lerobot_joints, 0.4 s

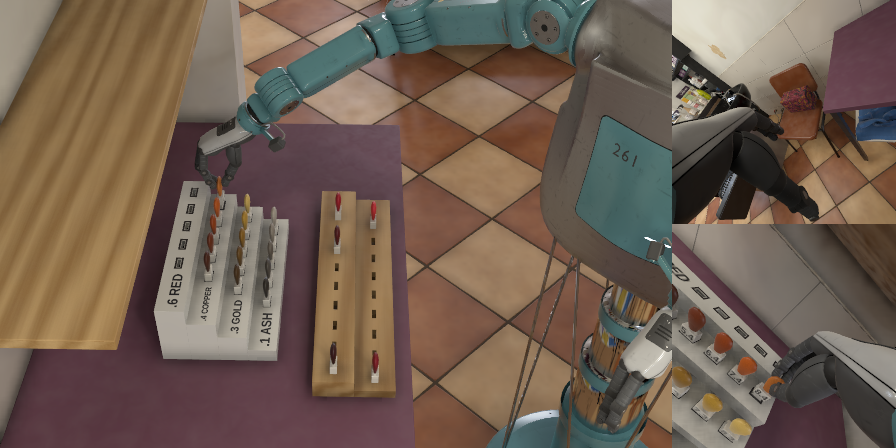R joints 2 69 -9 73 42 -42 45, 414 -677 155, 6 -6 -100, 74 -67 8, 5, tips 16 38 124, 24 58 125, 7 57 125. L joints 28 33 -36 140 20 -110 51, 373 169 269, 0 0 -100, -100 0 0, 96, tips 15 12 123, 21 -106 124, 4 -106 125. Torso joints 478. Base. Camera 1169 433 1247, -51 -54 -67, -72 69 0
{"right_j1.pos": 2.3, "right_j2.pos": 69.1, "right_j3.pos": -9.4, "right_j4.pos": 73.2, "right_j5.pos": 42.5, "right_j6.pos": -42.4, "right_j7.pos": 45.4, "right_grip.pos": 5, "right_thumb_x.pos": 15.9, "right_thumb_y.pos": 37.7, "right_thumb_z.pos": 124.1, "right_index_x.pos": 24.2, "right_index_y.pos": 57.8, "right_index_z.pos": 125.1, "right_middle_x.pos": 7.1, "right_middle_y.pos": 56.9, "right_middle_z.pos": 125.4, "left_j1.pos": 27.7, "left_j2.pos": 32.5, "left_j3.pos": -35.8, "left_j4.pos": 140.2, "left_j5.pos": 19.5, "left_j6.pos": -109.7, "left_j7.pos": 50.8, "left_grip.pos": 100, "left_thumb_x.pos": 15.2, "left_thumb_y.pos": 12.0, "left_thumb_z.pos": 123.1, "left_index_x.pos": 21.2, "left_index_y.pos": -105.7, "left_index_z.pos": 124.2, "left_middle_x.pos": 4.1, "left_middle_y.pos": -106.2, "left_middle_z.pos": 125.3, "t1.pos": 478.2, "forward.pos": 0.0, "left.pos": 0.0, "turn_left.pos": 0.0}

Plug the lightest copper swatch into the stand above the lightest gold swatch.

{"right_j1.pos": 3.1, "right_j2.pos": 68.2, "right_j3.pos": -9.9, "right_j4.pos": 72.2, "right_j5.pos": 41.9, "right_j6.pos": -41.9, "right_j7.pos": 44.9, "right_grip.pos": 0, "right_thumb_x.pos": 17.6, "right_thumb_y.pos": 57.2, "right_thumb_z.pos": 116.3, "right_index_x.pos": 22.1, "right_index_y.pos": 48.2, "right_index_z.pos": 121.5, "right_middle_x.pos": 6.0, "right_middle_y.pos": 47.0, "right_middle_z.pos": 120.6, "left_j1.pos": 27.7, "left_j2.pos": 32.4, "left_j3.pos": -35.9, "left_j4.pos": 140.1, "left_j5.pos": 19.5, "left_j6.pos": -109.8, "left_j7.pos": 50.8, "left_grip.pos": 100, "left_thumb_x.pos": 15.2, "left_thumb_y.pos": 12.0, "left_thumb_z.pos": 123.1, "left_index_x.pos": 21.2, "left_index_y.pos": -105.7, "left_index_z.pos": 124.2, "left_middle_x.pos": 4.1, "left_middle_y.pos": -106.2, "left_middle_z.pos": 125.3, "t1.pos": 478.1, "forward.pos": -0.1, "left.pos": 0.0, "turn_left.pos": 0.0}
